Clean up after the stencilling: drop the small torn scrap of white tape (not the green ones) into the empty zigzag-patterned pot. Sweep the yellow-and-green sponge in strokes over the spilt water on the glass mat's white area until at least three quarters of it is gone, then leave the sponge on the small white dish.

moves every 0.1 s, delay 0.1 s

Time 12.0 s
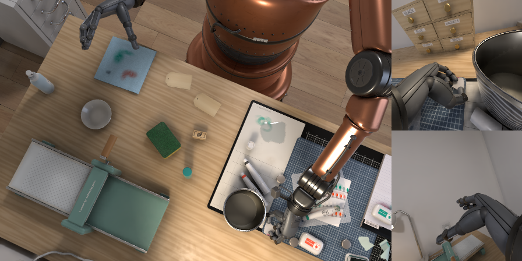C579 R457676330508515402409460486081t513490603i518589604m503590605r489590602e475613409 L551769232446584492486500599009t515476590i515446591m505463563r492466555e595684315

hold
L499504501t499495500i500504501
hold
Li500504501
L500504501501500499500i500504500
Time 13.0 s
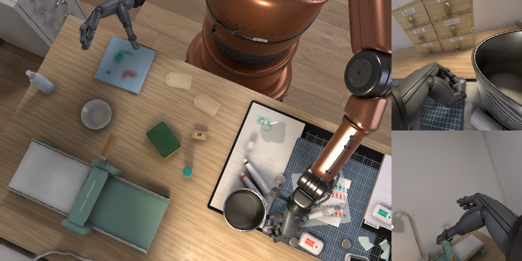C579 R457677330508515402409460486081t513490603i518589604m503590605r489590602e475613409 L551770232446584492486500599000t515472590i516454591m505464562r492466555e595684315

Li500504500
Li500504499
Li500504499
Lt499498499i500501499
Lt500493498i501505497m500500498r500500498
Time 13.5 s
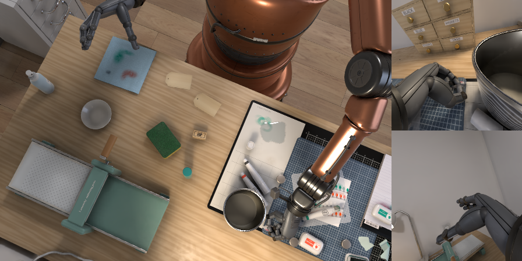C579 R457677330508515402409460486081t513490603i518589604m503590605r489590602e475613409 L551770232446584492486500599000t515473590i516459591m505464562r491466555e595684315

Lt500489496i502508495m500500497
Lt501489495i502509494
Lt501489495m500500497r500500498
L500501501m500500497r500500498
L500497502t500488495r500500498
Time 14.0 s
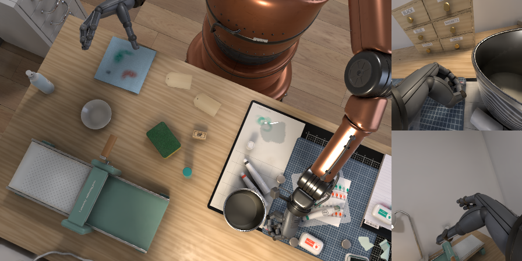C579 R457677330508515402409460486081t513490603i518589604m503590605r489590602e475613409 L551770232447584492486500599000t516471589i517460590m505463559r491466553e595684315

L501488502500498502500i502510493m500500497r500500498
L502478501499497504500t500490496i502509494r500500498
R500499501 L504468503498495507500t500493497i501506496m500500498r500500498
L507461504498493510500t500495498i501505497m500500498r500499498
L508458504497491510500m500500498r500499498
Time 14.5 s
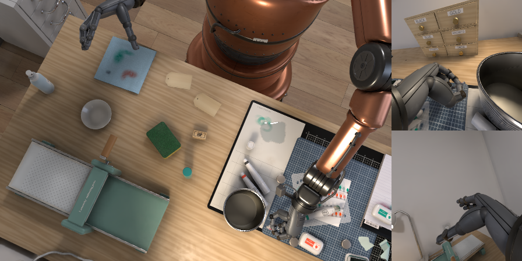C579 R457676330508515402409460486081t513490603i518589604m503590605r489590602e475613410 L552759233440579488481500598000t515470590i517460591m505463555r491466550e594674316

L508461504497491510500m500499498r500499498
L505470503498494508500t500494498r500499498
L504480502499496505500
L502491502r500499499
L500497501500500501500
